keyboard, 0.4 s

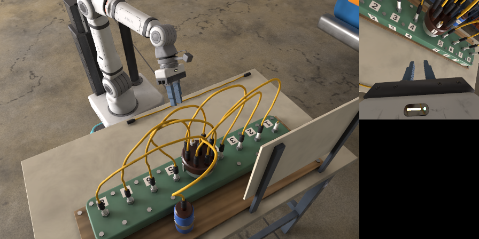R -32 683 677, 16 83 -53, -55 -37 -75, 24. Base. Camera 867, -2 76 65, 100 3 0

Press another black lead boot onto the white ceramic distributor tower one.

> a43 f20 w17 i5 q10 j11
